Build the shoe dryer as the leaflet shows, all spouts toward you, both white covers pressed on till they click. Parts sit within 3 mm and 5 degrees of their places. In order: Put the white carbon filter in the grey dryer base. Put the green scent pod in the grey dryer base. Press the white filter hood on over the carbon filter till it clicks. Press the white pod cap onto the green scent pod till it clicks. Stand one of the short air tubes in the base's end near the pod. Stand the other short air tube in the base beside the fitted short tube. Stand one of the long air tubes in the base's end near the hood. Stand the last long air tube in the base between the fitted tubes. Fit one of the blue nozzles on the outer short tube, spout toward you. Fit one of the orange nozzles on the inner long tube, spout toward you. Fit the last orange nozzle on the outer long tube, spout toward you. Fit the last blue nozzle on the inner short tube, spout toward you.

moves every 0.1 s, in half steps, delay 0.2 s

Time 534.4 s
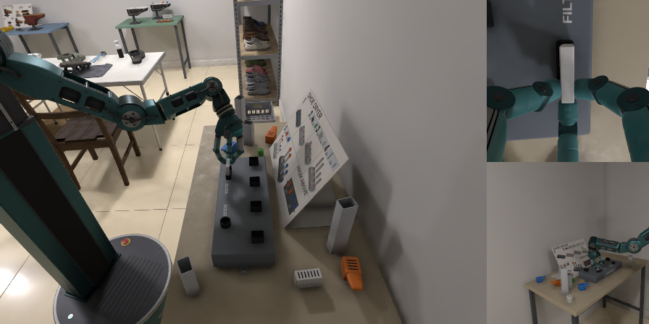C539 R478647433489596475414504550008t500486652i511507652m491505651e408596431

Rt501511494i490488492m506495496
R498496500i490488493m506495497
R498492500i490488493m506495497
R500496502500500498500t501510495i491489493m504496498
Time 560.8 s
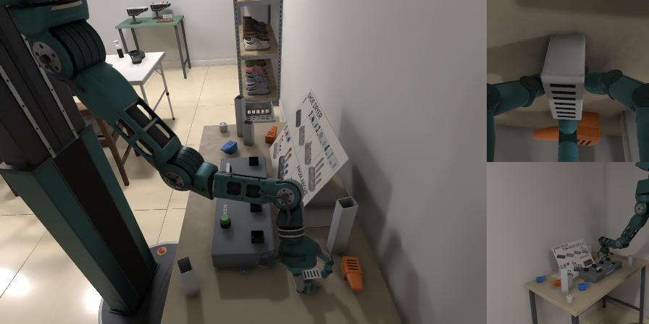C539 R534667335541591494542487590030t500476652i521512653m481511653e456608376

R500496500t500507497i490494495m510494494
R500476500500498500500t500511495i484491492m516491491
R500450502500494500500t500512495i484491492
R498424508498488502500t500512495
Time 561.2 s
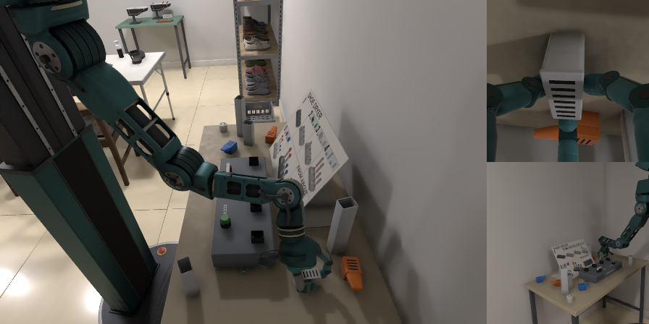C539 R534665335541591494542487590025t500477652i519511652m484509651e455608376

R493410518498482502500m512493494
R485422539498474500500
R472444561498468500500
R461468577498466500500
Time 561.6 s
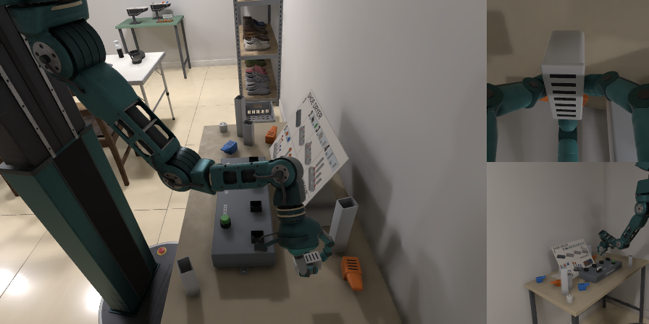C539 R533648340541591499529488595024t500478652i519511652m485509651e453610377

R457484589498466500500
R455488590500466500500
R453484588500464500500i486490492
R453482588500462500500i486490492
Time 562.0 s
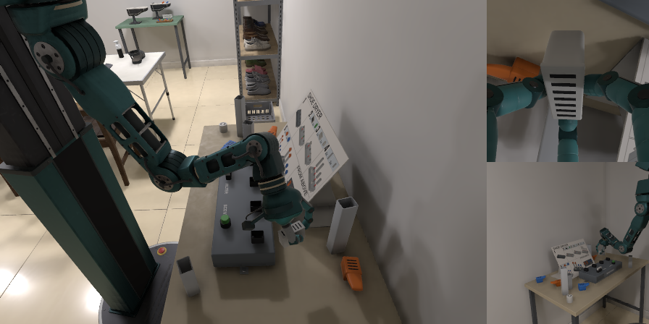C539 R523642359541591508504490599024t500478652i519511652m485509651e442617385

R451484586500464500500i486490492m511493494
R449490586500464500500i486490492m511493494
R447494586500464500500i486490492m511493494
R445498586500464500500i486490492m511493494
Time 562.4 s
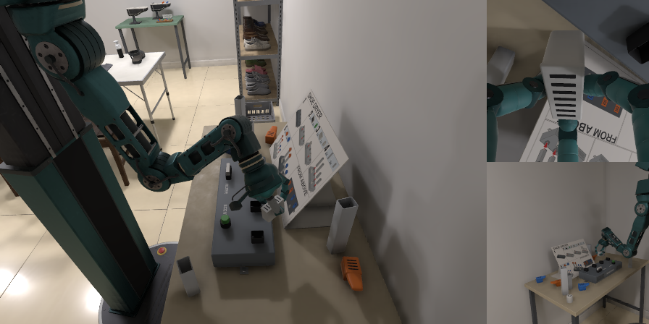C539 R512639378537591518476491597024t500478652i519511652m485509651e431621390

R445500586500464500500i486489492m511493494
R445502586500464500500i486489492m511493494
R445502584500464502500i486489492m511493494
R447500586502464504500i486489492
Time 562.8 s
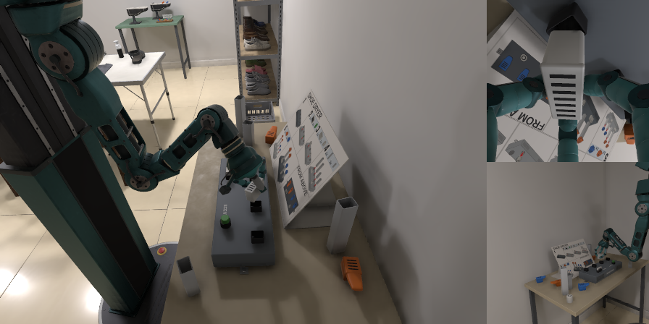C539 R499639398532591526451492587024t500478652i519511652m485509651e419624393

R449498586502462506500t500512494i487489492
R449496586500462508500i487489492
R451494582500462508500i487489492m511493495
R457498573500464508500i487488492m511493495
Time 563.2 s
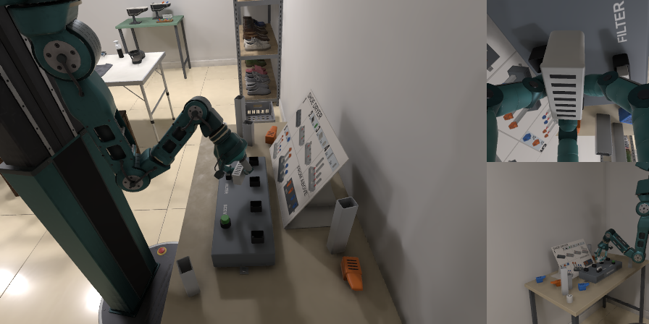C539 R487639417519592533429490570024t500478651i519511652m485509651e414624394

R466504561500470506500i487488492m510493495
R478514541502480502500i487488492m511493494
R487522524502488502500i487488492m511493494
R494516510502494502500i487488492m511493494
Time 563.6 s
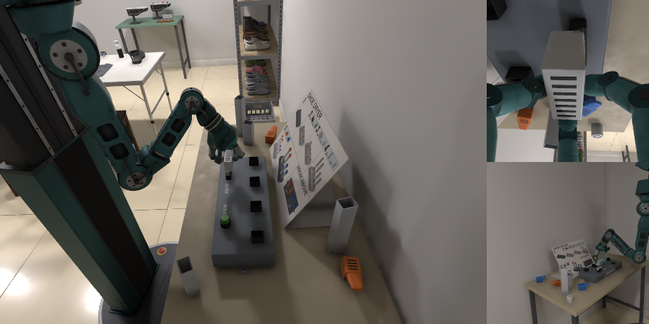C539 R479640430509593535416488552024t500478651i519511652m485509651e413624395

Ri487488492m510493495
Ri487488492m510493495
Ri487488492m510493495
R500500500i487487492m510493495
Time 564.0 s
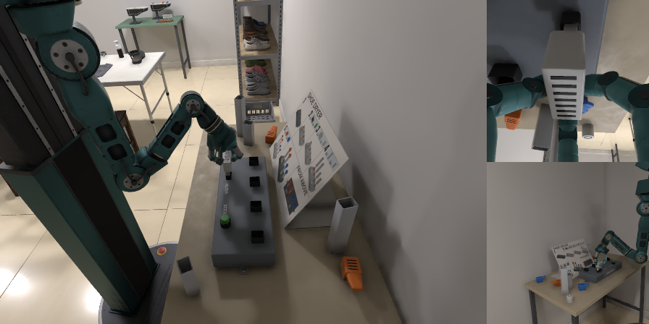C539 R478642431507593536414487550024t500478651i519511652m485509651e412624395

R500502502496500500500i487487492m510493495
R500506504494500500500i487487492m510493495
R500510506494500500500i487487492m510493495
R500510504496500500500i487487492m510493495
R498510502i487487492m510493495
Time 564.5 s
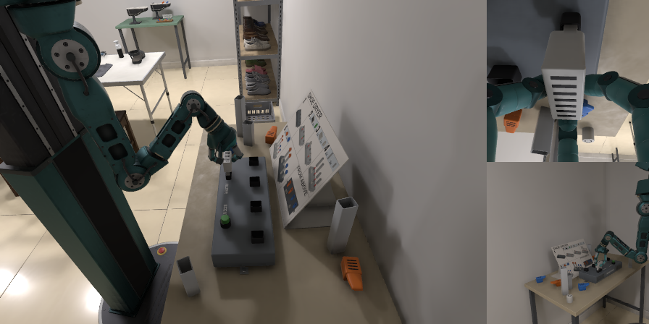C539 R478643432507594533415488551024t500478651i519511652m485509651e412624395

R498510500i487487492m510493495
R500510500i487487491m509493495
R500512500i487487491m509493495
R500512500i487487491m509493495
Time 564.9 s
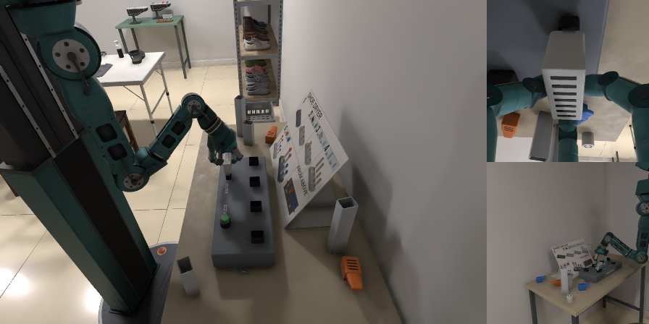C539 R478645432507594532414489551024t500478651i519511652m485509651e411624394

R500510500t501513495i487487492m509493496
R500510500i487487492m509493496
R500510498i487487492m509493496
R500510500i487487492m509493495
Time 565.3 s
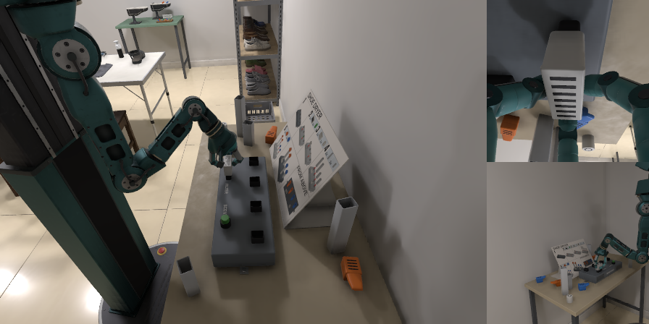C539 R478648432507594532414489551024t500478652i519511651m484509652e410624394

R500510500t500509496i492490495m504496498
R500510500i492490495m504496498
R500510500i491489495m504496498
R500510500i491489495m504496498
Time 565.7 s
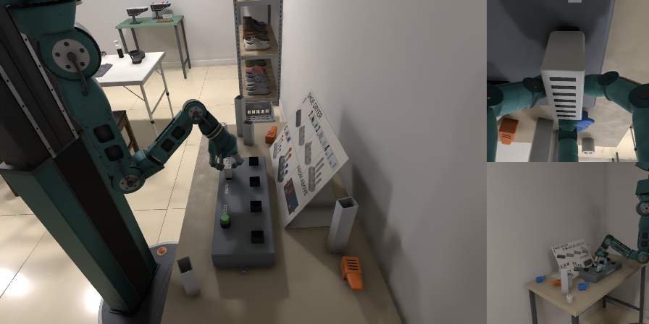C539 R478650432507594533414489551025t500478652i519511652m484509652e409624393

R500506500i491489495m504496498
Ri491489494m504496498
Ri491489494m504496498
Ri491489494m504496498
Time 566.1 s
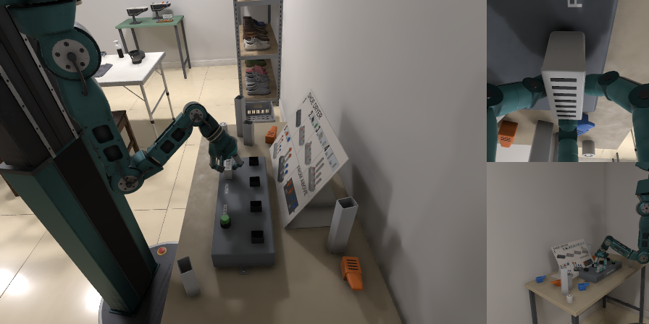C539 R478652432507594532414489551025t500478652i519511652m484509652e408624393

Rt501512495i489488493m507494497
Rt501519490i480482486m518488489
R500502500t501526485i471478477m526483481
R500506500t501526485i471477477m526483481
R500508500t501526485i471477477m524484483
R500510500t501526485i471477477m524484483
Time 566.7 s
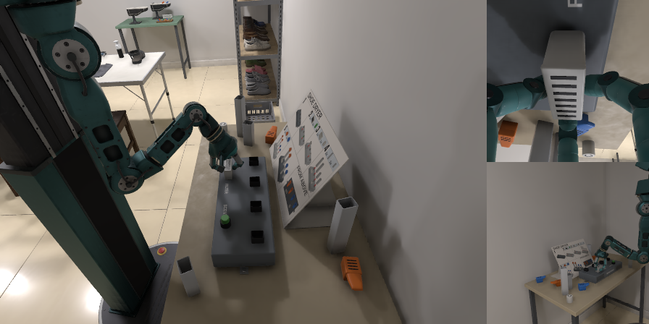C539 R478652432507594532414489551022t500479651i518511651m486508651e408624392

R500512500i470477476m525484482
R500516500t501530482i467475472m529482478
R500520500t501533479i463474467m532480474
R500524500t501534476i461473463m535479470
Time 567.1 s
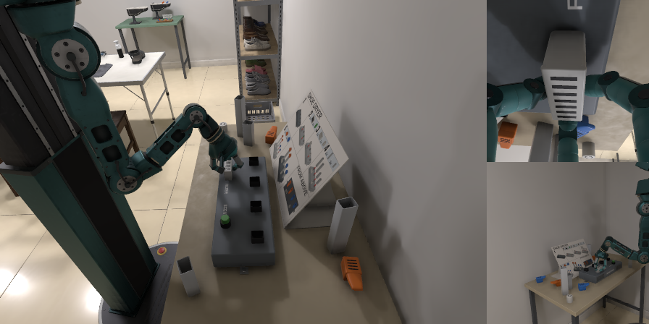C539 R478653432507594533414489551022t500479651i518511651m486508651e407624392

R500528500t500533479i460477465m538478464
R500532500i460477466
R500536500m537478465
R506502502500500500500
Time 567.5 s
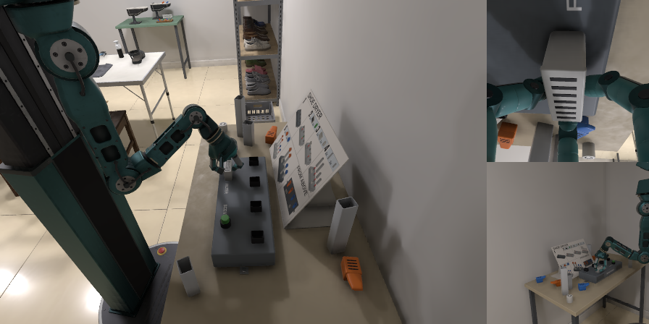C539 R478653432508594533414489551021t500479650i518511650m486508650e407624392

hold
hold
R504504500502500498500
hold
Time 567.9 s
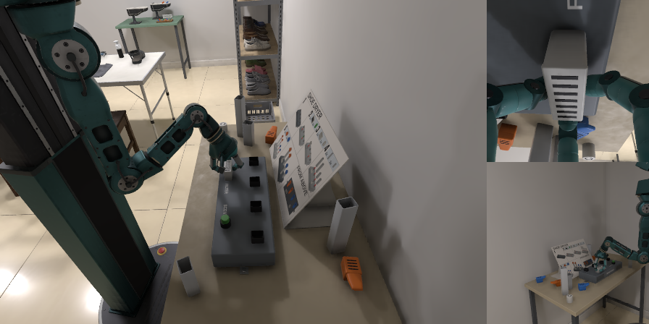C539 R478653433507595532414489551021t500480650i519511650m487508650e408625392

hold
R504496500
R504488500
R504486500
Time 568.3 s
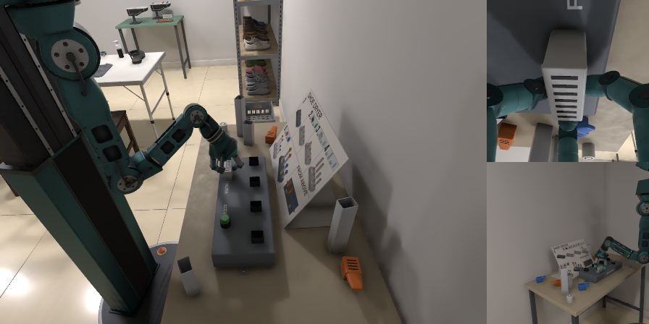C539 R478653433507594532414489551021t500480650i518511651m487508650e408624393

hold
hold
R498498498500500500500
hold
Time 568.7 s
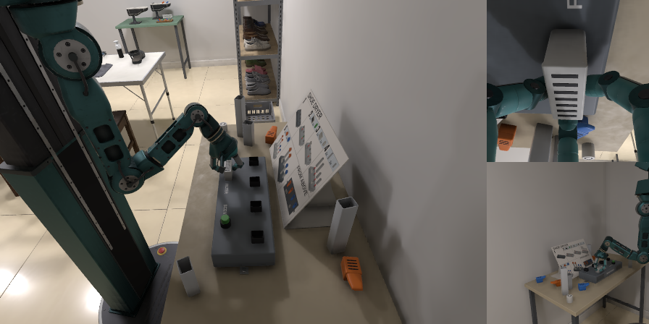C539 R478653433506595532414488551021t500480650i518511651m487508650e408625393

hold
hold
R500500500
hold
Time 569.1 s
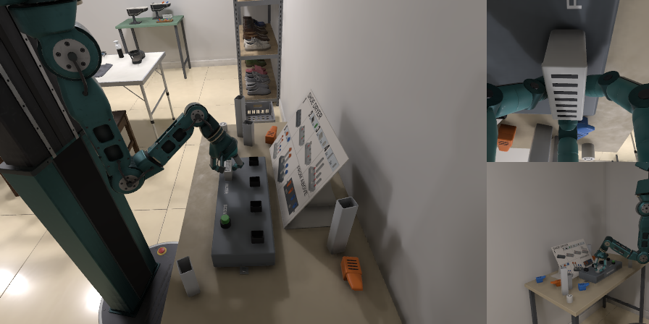C539 R478653433506595531415488551021t500479650i518511651m487508650e408624393

hold
hold
R500498500t500524487i469482479m528483478
R502492500502500498500t500507497i490494496m509495495
R504488500504500496500t500499500i500500501m499500500
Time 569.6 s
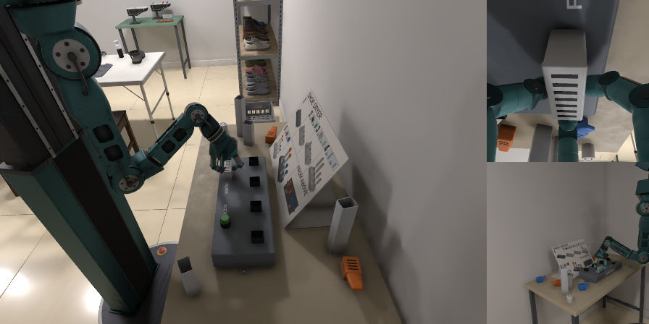C539 R478653433506595531415488551021t500479650i518511651m487508650e408624393

R504488500t500499500i501500500
Rt500498500i500500499m499501500
Rt500498500i500500498m498501500
Rt500494500i503501498m493504500
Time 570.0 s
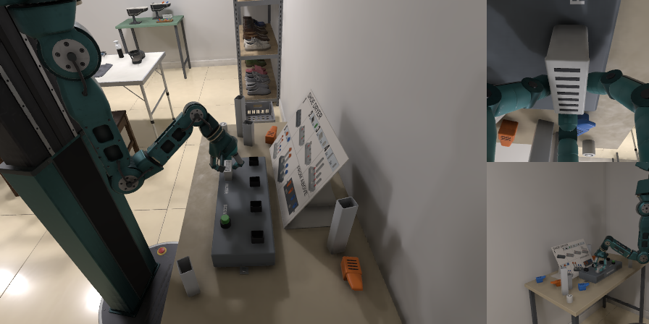C539 R478651433507594533414489550027t500477651i522513652m485509651e408624393

Rt500494501i504502500m490506501
Ri505503500
Rt500497501i503502501m494503501
Rt500498501i501501501m497502501
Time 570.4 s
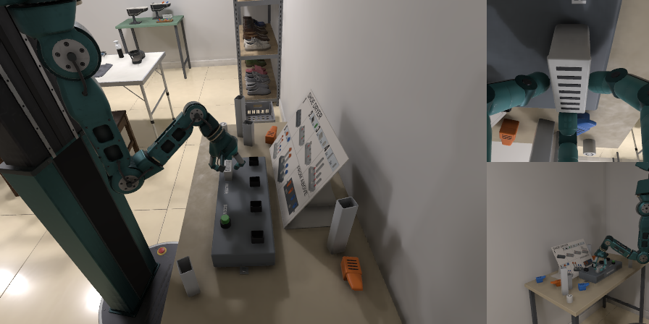C539 R479651433507594533414489550040t500471651i526515651m477513651e408624393

hold
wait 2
R498474502t500496500i503501500m496502500
R496452512498500498500
R492460546498496490500t500497500
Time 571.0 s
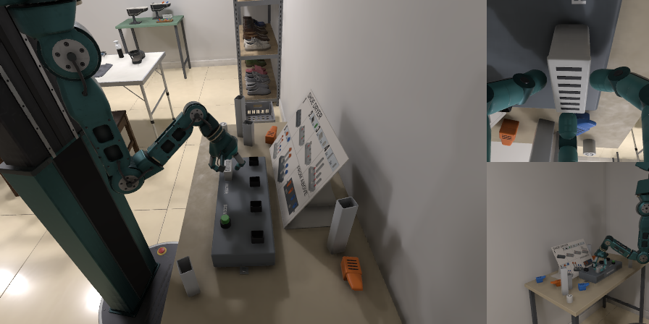C539 R478651433507594533414489550045t500469652i527516652m474515652e409624393

R485482578501492482500
R483500595503488478500
R482510603507486478500
R484510605509484480500
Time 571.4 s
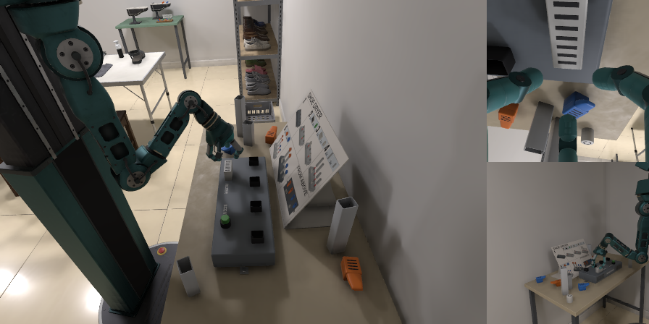C539 R476644445515593533412498547052t500466652i530517652m470517652e411624396

R484508603509486484500
R484506603505488486500
R482506603502490488500
R480508603500494488500
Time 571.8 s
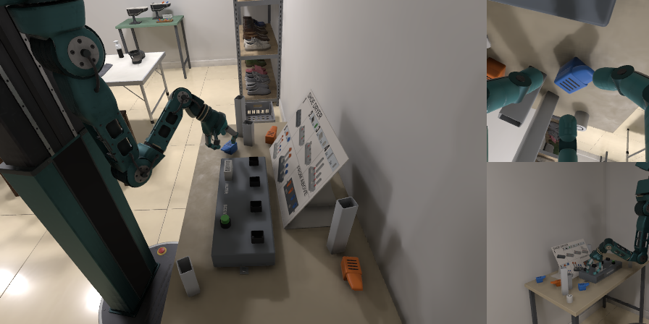C539 R473646468524589539408508537052t500466652i530517652m470517652e413624402

R478508605498498488500
R478508605494500490500
R482510603492502492500
R488508604492502496500
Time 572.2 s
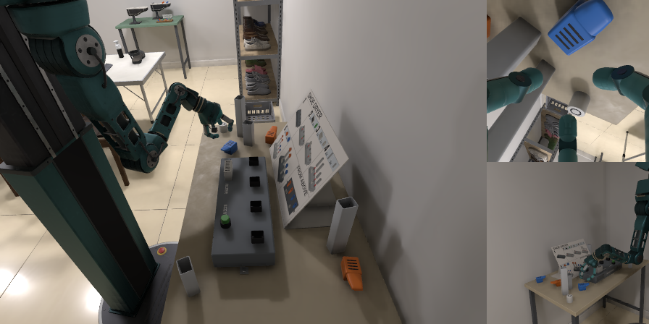C539 R468647491531587539408518534052t500466652i530517652m470517652e415620417

R494506602492502500500
R499506590492502502500
R501508574494502502500
R500516550
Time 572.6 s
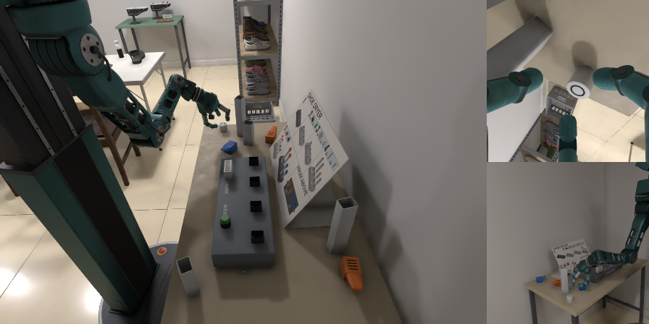C539 R466649514534588533409523534052t500466652i530517652m470517652e417610439

R499522528500500500500
R500514512500500498500
R500504502
hold
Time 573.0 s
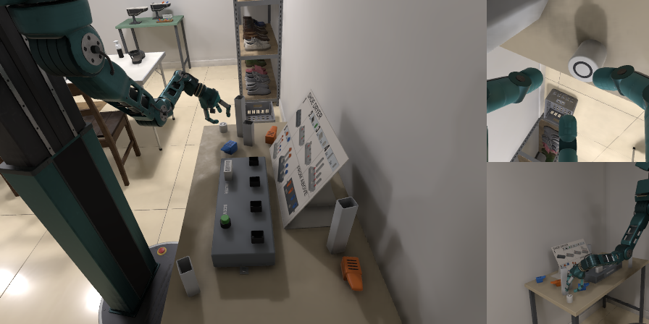C539 R466653524534589531409523535052t500466652i530517652m470517652e418604447

hold
R500518500500500502500
R500534500
R500540500
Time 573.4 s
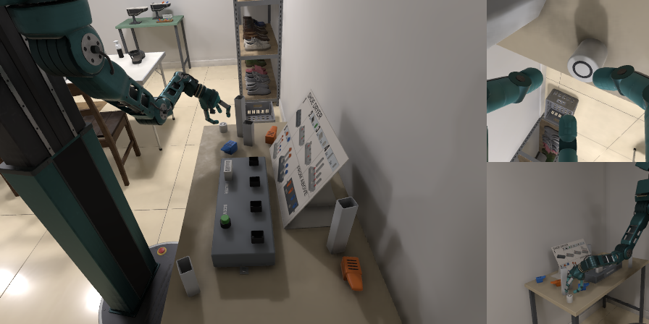C539 R466654524534589531409523535052t500466652i530517652m470517652e418603448

R500540502
R500538500500498502500
R500532500t500503500i498499500m502499500
R500522500500500500500t500505500i496498500m504498500
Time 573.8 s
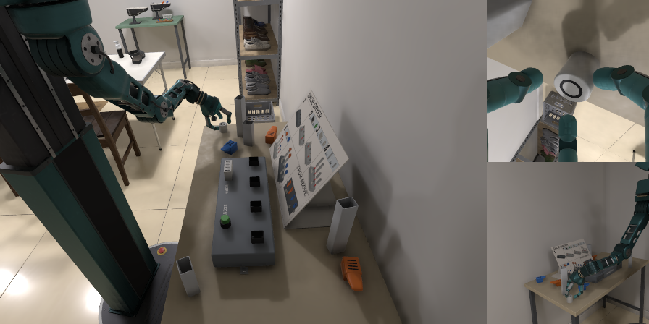C539 R466663524534589531409523534052t500466652i530517652m470517652e418602449

R500512500t500505500i496498500
R500506500t500505500i496498500m504498500
Rt500505500i496498500m504498500
Rt500505500i496498500m504498500
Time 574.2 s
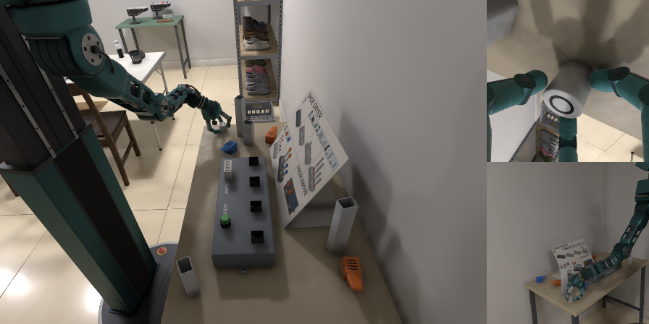C539 R466667524533589531409523534042t500471652i526515652m474515652e419601450

Rt500501500i496497500m501499500
Rt500514494i483490492m517490492
Rt500527485i467481478m534481478
Rt500537477i458476464m543475464
